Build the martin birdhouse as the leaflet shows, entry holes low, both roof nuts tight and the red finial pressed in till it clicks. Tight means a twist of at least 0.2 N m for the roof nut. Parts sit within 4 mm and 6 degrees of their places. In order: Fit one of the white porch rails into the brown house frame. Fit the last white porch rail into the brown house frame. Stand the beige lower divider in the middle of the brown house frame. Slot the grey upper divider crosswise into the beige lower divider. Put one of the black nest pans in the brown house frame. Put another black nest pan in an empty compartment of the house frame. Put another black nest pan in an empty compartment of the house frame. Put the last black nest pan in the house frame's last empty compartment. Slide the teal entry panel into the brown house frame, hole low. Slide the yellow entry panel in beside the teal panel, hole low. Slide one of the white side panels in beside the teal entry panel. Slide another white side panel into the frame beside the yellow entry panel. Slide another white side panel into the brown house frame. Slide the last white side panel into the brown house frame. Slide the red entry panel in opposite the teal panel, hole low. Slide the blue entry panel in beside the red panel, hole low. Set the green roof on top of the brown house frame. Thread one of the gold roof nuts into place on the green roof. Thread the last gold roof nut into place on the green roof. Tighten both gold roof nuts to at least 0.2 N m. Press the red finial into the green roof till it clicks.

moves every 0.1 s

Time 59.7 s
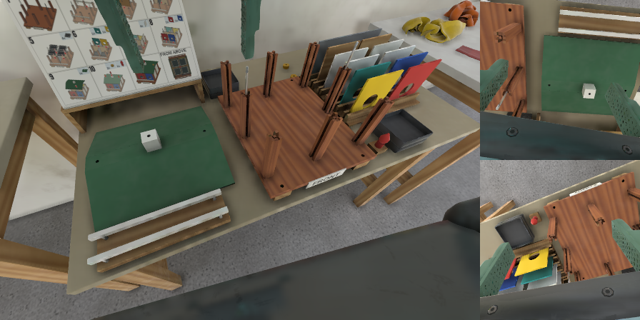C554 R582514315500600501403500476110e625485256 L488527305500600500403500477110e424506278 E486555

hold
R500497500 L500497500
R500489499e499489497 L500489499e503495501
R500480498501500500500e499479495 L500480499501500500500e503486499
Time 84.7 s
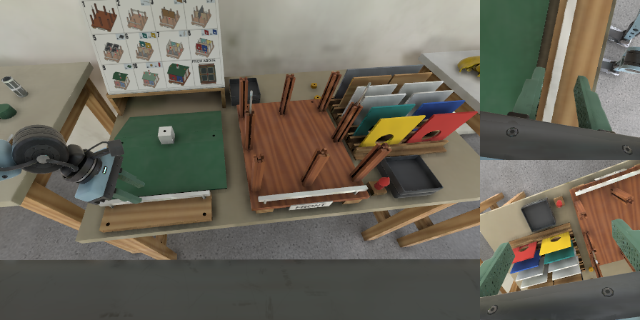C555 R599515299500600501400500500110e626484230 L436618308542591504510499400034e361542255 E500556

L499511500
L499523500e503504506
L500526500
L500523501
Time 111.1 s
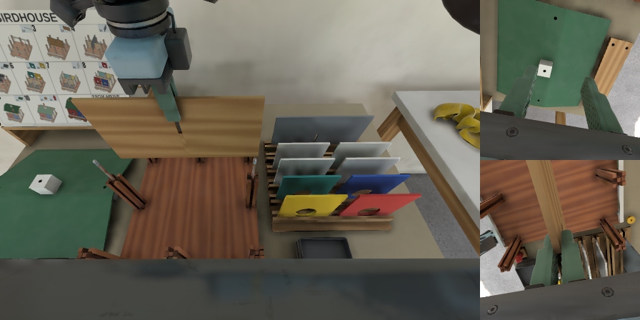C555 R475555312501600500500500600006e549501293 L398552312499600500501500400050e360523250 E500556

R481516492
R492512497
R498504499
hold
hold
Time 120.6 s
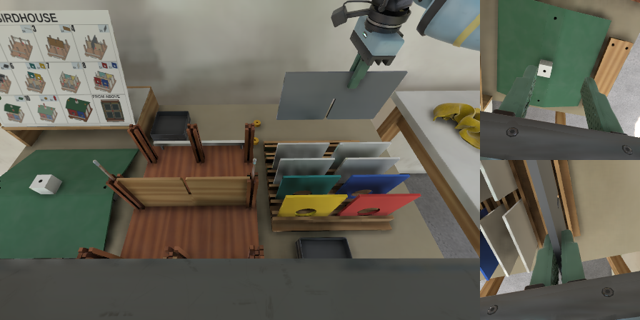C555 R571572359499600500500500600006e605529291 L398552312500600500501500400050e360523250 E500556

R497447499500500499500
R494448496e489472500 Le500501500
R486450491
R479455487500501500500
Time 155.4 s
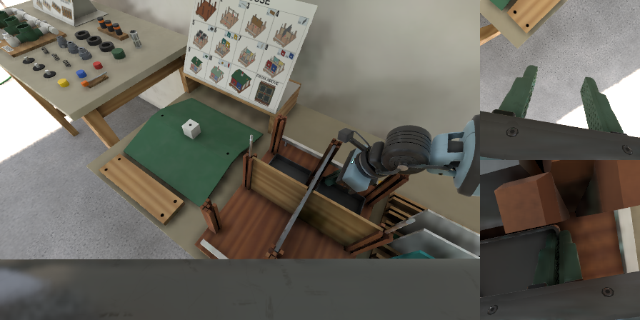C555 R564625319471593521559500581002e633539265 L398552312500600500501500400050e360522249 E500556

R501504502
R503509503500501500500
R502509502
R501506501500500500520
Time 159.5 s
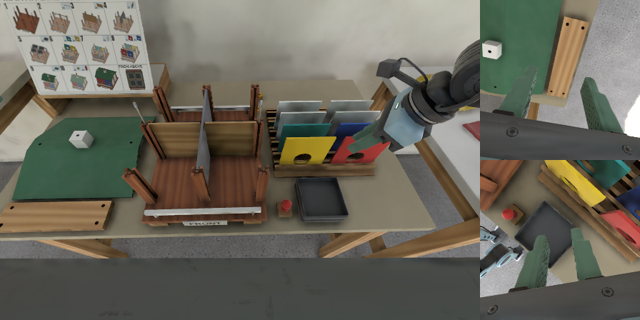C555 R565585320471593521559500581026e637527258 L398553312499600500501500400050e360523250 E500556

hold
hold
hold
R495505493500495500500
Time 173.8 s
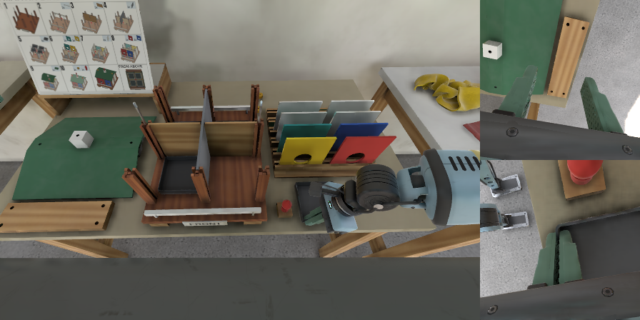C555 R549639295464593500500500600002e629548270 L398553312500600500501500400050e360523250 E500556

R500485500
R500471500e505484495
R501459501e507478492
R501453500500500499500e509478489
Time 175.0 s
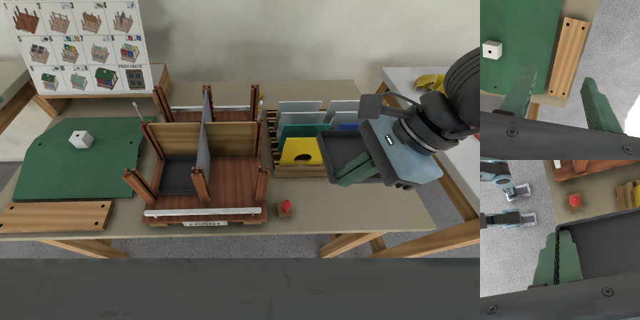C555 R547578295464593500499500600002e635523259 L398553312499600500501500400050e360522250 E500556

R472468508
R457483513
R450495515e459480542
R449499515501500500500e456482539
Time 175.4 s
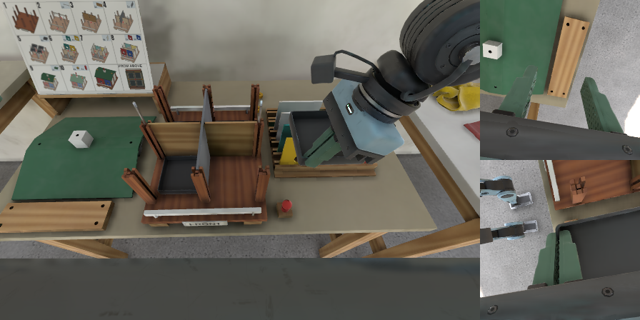C555 R529571301465594499499501600002e622514273 L398553312499600500501500400050e360523250 E500556

R449500515e456487535
R449500515e454491532
R449501515e452495529
R449500516e451496525
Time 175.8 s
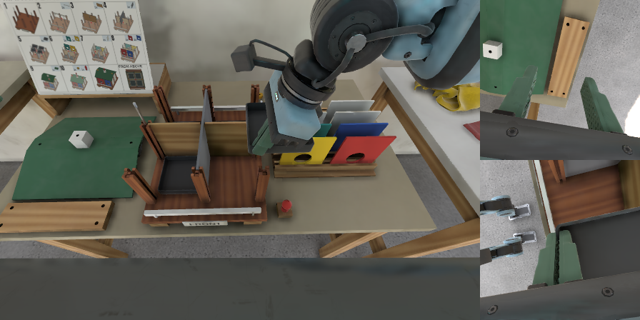C555 R507571308465594499499500600002e602510288 L398553312499600500501500400050e360523250 E500556

R449501515e452498521
R451504515e452501518
R459517512e459507515
R470529509
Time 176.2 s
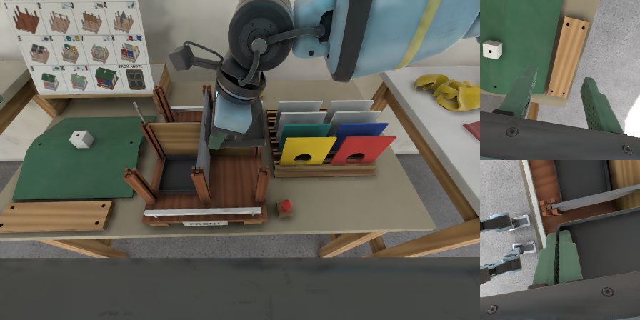C555 R487577314465594500499500600002e581511297 L398553312500600500501500400050e360523250 E500556

R485533506
R496530503
R501518501
R501506500
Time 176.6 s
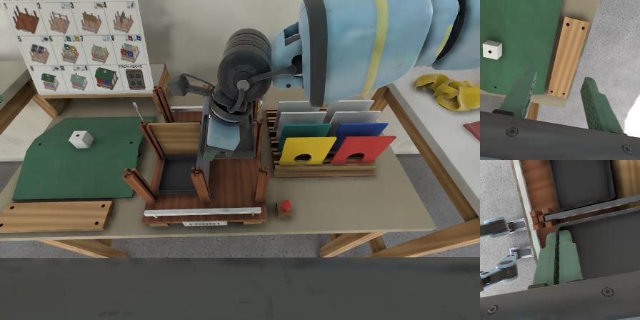C555 R484587315465594500499500600002e576517300 L398553312499600500501500400050e360523250 E500556

R501501500
hold
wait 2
R500504500
R500510500501499501500
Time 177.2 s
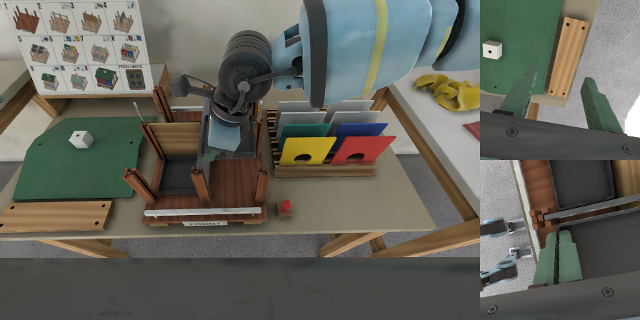C555 R485587315465594500500500600002e576517300 L398553312500600500501500400050e360523250 E500556

R500517500
R500523500
R500531500e494514504
R500538500e494516504
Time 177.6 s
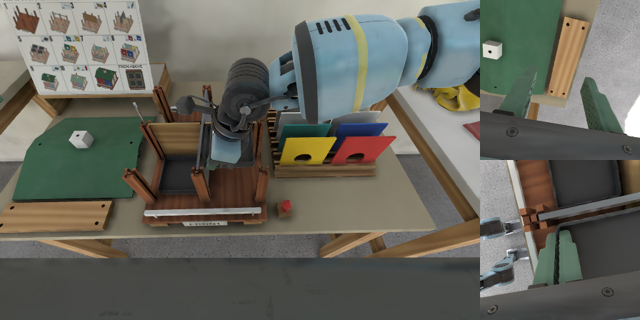C555 R485598315464593500499499600002e575522301 L398553312500600500501500400050e360523250 E500556

R500541500e494519504
R500540500
R501539499
R502535498
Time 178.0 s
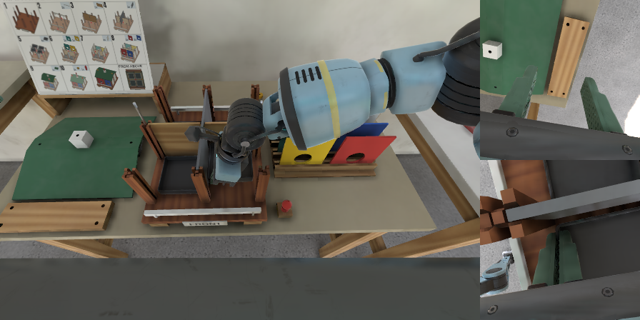C555 R485616315464593501499499600002e572532303 L398553312500600500501500400050e360523250 E500556

R503529496
R503520497
R502510498
hold
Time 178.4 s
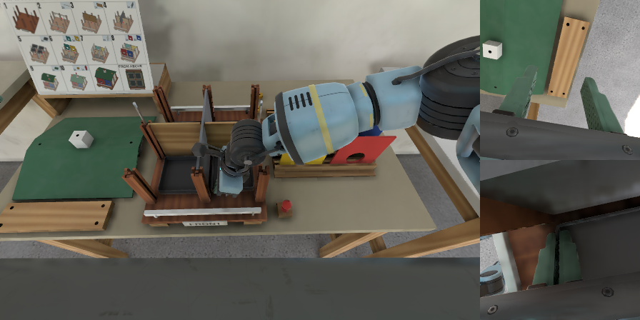C555 R486625314464593501499499600002e572538303 L398553312500600500501500400050e360523250 E500556

hold
hold
R500503501
R500506502500501500500
R500507501
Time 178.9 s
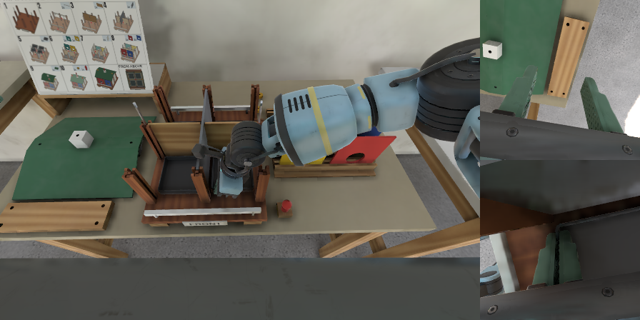C555 R486627314464593501499499600002e571539303 L398553312500600500501500400050e360523250 E500556

R500506500500500500520
hold
hold
hold
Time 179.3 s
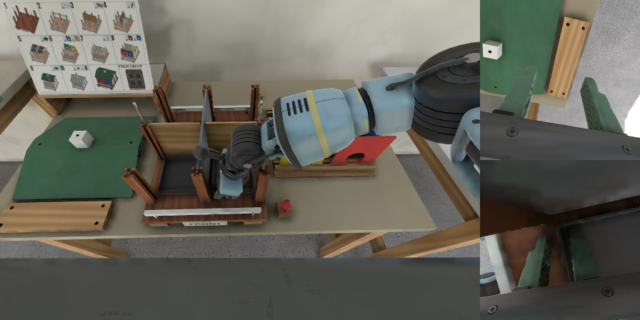C555 R486628314464593501499499600022e571540303 L398553312500600500501500400050e360523250 E500556

R500498500
R500486501
R501472501e504479499
R501460500
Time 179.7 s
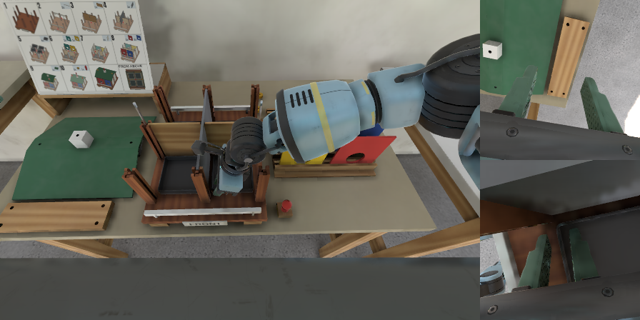C555 R486624314464593501500499600022e572535303 L398553312500600500501500400050e360523250 E500556

R500453500
R500450500
R500449500500500499510
R500448500
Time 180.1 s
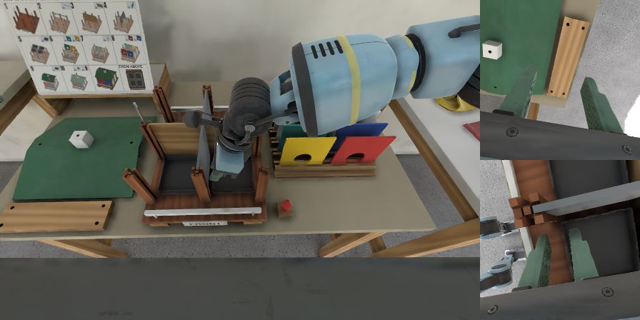C555 R486600314464593501499498600023e576523301 L398553312500600500501500400050e360523250 E500556

R500449500e506472492 Le500500500
R500449501
R500449501
R500449501
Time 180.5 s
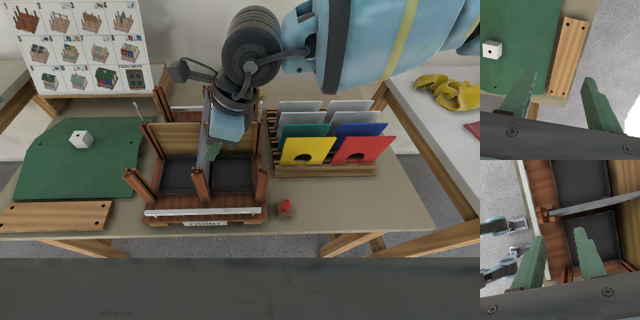C555 R486577314464593501499499600032e579512298 L398553312500600500501500400050e360523250 E500556

R500451500
R500462500
R500478500e499488495
R500502501
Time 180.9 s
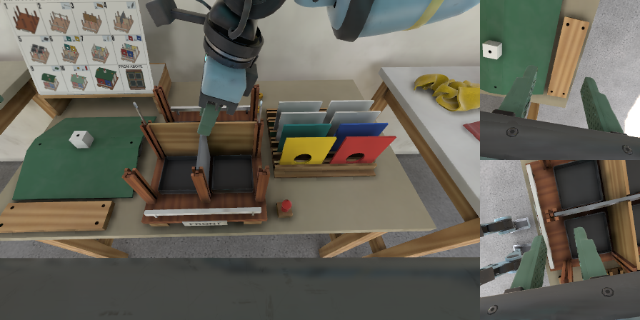C555 R486561314464593501499499600032e579505295 L398553312500600500501500400050e360523250 E500556

R500519500
R500518500
hold
hold
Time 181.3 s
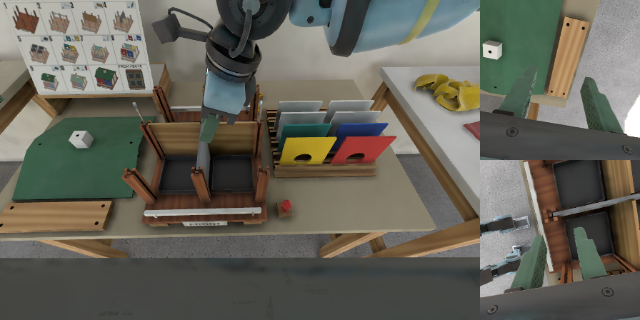C555 R486566314464593501499499600032e579507296 L398553312500600500501500400050e360523250 E500556

hold
B501501500
B505506500
B510512501
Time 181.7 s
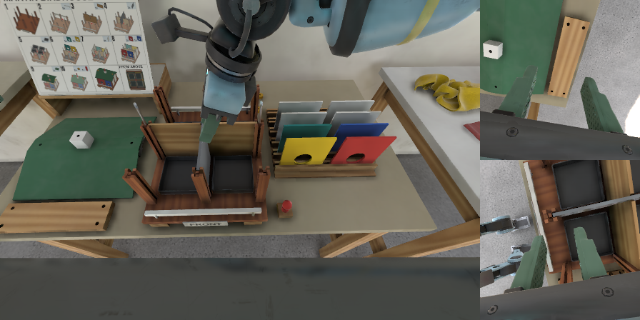C555 R486566314464593501499499600032e579507296 L398553312499600500501500400050e359523250 E500556

R498501501 B514518501
B518523501
B521527501
B524530501
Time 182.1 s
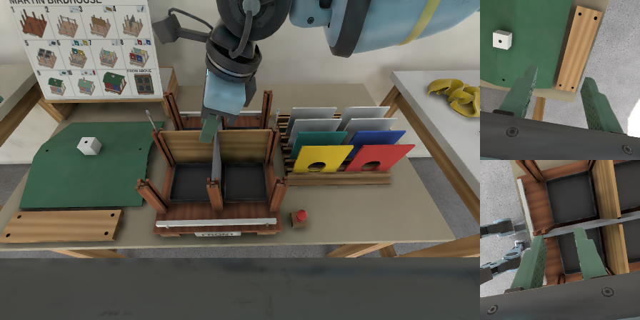C555 R486566314464593501499499600032e579507296 L398553312499600500501500400050e360523250 E500556

B526533501
B527534501
B528534501
B527534501
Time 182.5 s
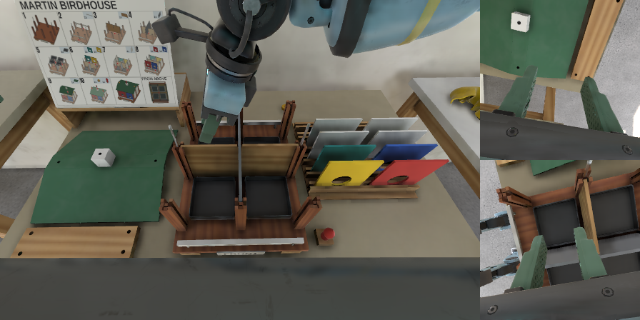C555 R486566314464593501499499600032e579507296 L398553312500600500501500400050e360523250 E500556

B525532501
B522528501
B519524500
B516520500
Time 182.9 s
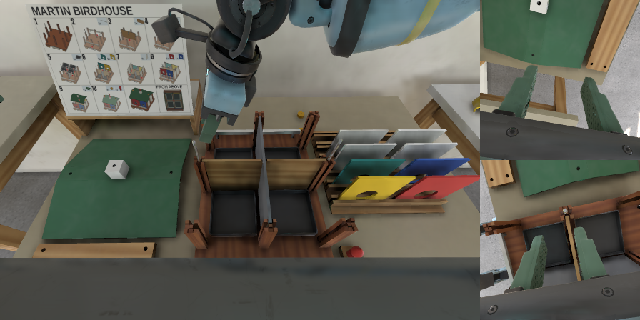C555 R486566314465594501499499600032e580507295 L398553312500600500501500400050e360523250 E500556

B512515500
B507509501
hold
hold
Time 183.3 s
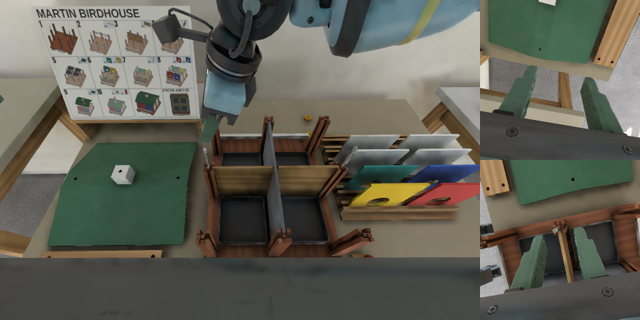C555 R486566314465594501499499600032e580507295 L399554312500600500501500400050e361523249 E500556

hold
hold
hold
hold
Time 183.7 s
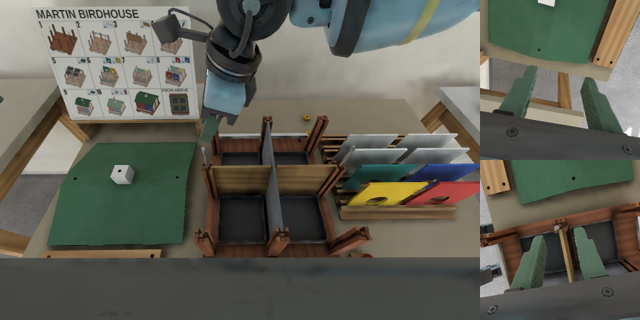C555 R486566314464593501499499600032e579507296 L398553312500600500501500400050e360523250 E500556

hold
R502499500
R510495501500500499500
R520492501500500498500
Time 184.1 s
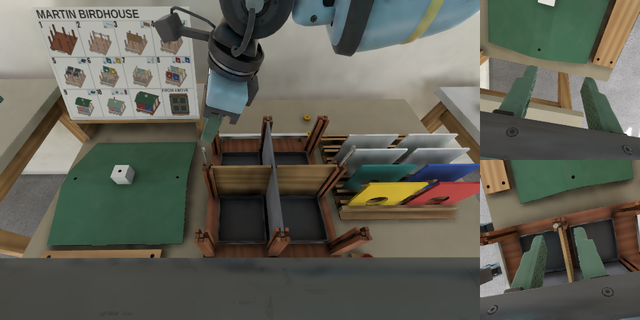C555 R488565314465594501499499600032e581507295 L398553312500600500501500400050e360523250 E500556

R534494502500500497500
R546498502500500496500
R552500503500500495500e538499485
R553501503500500494500e537499483
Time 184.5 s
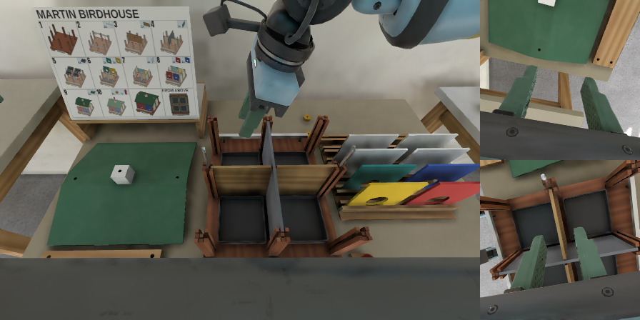C555 R506563315470595501499498600032e595506290 L398553312500600500501500400050e360523250 E500556

R553501503499500494500e534502483
R553500503499500494500
R554500503500500494500
R554500503500500494500
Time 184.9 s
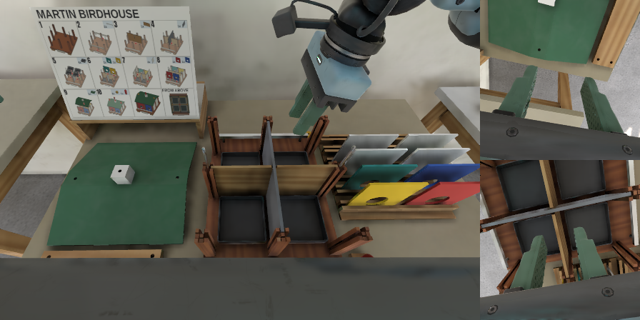C555 R527564315477597500499499600032e610508282 L398553312500600500501500400050e360523250 E500556

R554501503500500494500e530505477
R553501503500500494500e526504477
R553500503500500494500e525507477
R553500503500500494500e523509478
